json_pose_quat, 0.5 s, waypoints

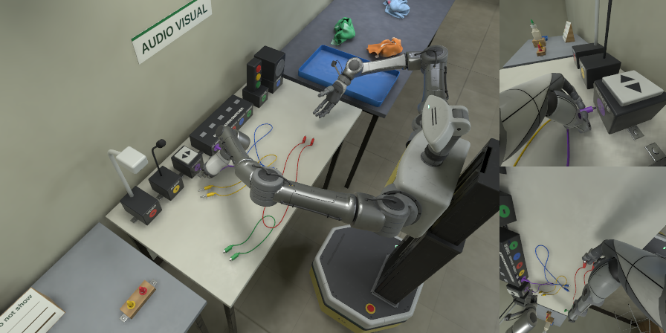R 561 -272 157, 30 95 -8, -3 -8 -100, 104, tips 9 -10 133, 25 112 135, 6 113 135, -11 113 131. L 822 274 37, 50 1 -87, 1 -100 0, 0, tips 18 -41 122, 19 -61 123, 7 -49 67, -11 -46 60. Base. Camera 169 883 1206, 34 -51 -79, -83 -56 0
{"right": {"position": [0.561, -0.272, 0.157], "rotation": [0.670, -0.727, 0.114, -0.101], "gripper": 0.104, "thumb": [0.009, -0.010, 0.133], "index": [0.025, 0.112, 0.135], "middle": [0.006, 0.113, 0.135], "ring": [-0.011, 0.113, 0.131]}, "left": {"position": [0.822, 0.274, 0.037], "rotation": [0.001, -0.966, -0.006, -0.258], "gripper": 0.000, "thumb": [0.018, -0.041, 0.122], "index": [0.019, -0.061, 0.123], "middle": [0.007, -0.049, 0.067], "ring": [-0.011, -0.046, 0.060]}, "base": [0.000, 0.000, 0.000]}

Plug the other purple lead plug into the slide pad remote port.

{"right": {"middle": [0.007, 0.113, 0.135]}, "left": {"position": [0.829, 0.273, 0.038], "rotation": [-0.001, -0.969, -0.001, -0.249], "thumb": [0.019, -0.055, 0.116], "index": [0.021, -0.049, 0.117], "ring": [-0.011, -0.047, 0.060]}}
